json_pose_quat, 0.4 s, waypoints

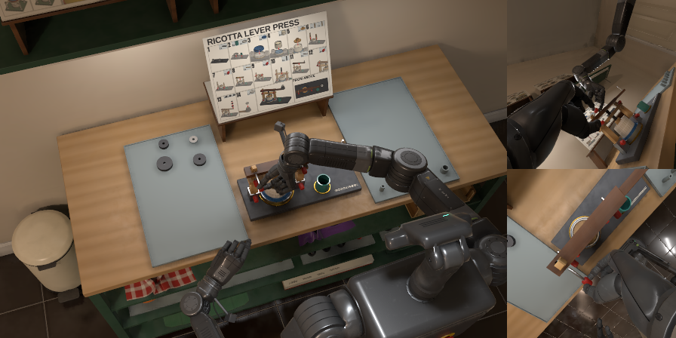R 507 168 206, 3 77 -64, 4 -64 -77, 2, tips 16 35 124, 16 59 125, 6 45 63, -10 43 56, -22 42 51. L 360 282 167, 67 -65 -36, 2 50 -87, 16, tips 15 -25 124, 15 -69 126, 7 -44 74, -10 -40 66, -22 -39 59. Base. Camera -263 500 1708, 48 -19 -86, -35 -94 1
{"right": {"position": [0.507, 0.168, 0.206], "rotation": [0.424, -0.905, -0.013, -0.021], "gripper": 0.002, "thumb": [0.016, 0.035, 0.124], "index": [0.016, 0.059, 0.125], "middle": [0.006, 0.045, 0.063], "ring": [-0.010, 0.043, 0.056], "little": [-0.022, 0.042, 0.051]}, "left": {"position": [0.360, 0.282, 0.167], "rotation": [0.315, -0.170, 0.806, -0.472], "gripper": 0.016, "thumb": [0.015, -0.025, 0.124], "index": [0.015, -0.069, 0.126], "middle": [0.007, -0.044, 0.074], "ring": [-0.010, -0.040, 0.066], "little": [-0.022, -0.039, 0.059]}, "base": [0.000, 0.000, 0.000]}

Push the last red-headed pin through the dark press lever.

{"right": {"position": [0.518, 0.167, 0.206], "rotation": [0.425, -0.905, -0.014, -0.021], "gripper": 0.000, "thumb": [0.018, 0.058, 0.114], "index": [0.020, 0.038, 0.116], "little": [-0.022, 0.042, 0.050]}, "left": {"gripper": 0.015, "index": [0.015, -0.069, 0.125], "middle": [0.006, -0.043, 0.074], "ring": [-0.010, -0.041, 0.065], "little": [-0.021, -0.039, 0.059]}}
